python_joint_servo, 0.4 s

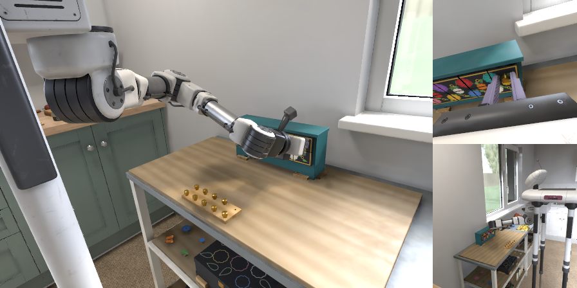R joints -36 86 115 130 -1 -92 -108, 743 -160 140, 94 1 -34, 1 -100 0, 23. Torso joints 650. Base. Camera 98 -490 427, 63 69 -36, 71 -70 -8
arm.servo_j([-0.620, 1.492, 2.014, 2.265, -0.018, -1.614, -1.890])
arm.gripper.move(0.023)
torso.move(0.650)
base.move(0.000, 0.000, 0.000)

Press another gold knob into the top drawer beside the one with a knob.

arm.servo_j([-0.620, 1.489, 2.018, 2.275, -0.013, -1.626, -1.891])
arm.gripper.move(0.028)
